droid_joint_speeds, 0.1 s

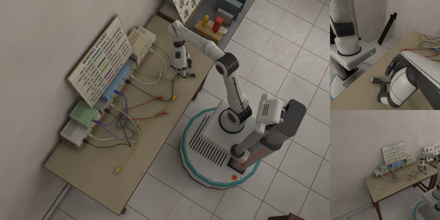R joints 19 29 88 -32 133 -168, 450 -103 35, -43 -12 -89, -28 96 1, 16, tips 24 40 155, 24 93 157, 9 61 105, -14 57 93, -31 55 85. Torso joints 375. Base. Camera 186 834 1973, 13 -31 -94, -85 -52 6

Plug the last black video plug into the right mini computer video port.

[0.00, 0.00, 0.02, 0.01, -0.03, 0.01, 0.88, 0.000, 0.000, 0.000, 0.000, 0.000, 0.000, 0.000, 0.000, 0.000, 0.000, 0.000, 0.000, 0.000, 0.000, 0.000, -0.001, 0.000, 0.000, 0.00]
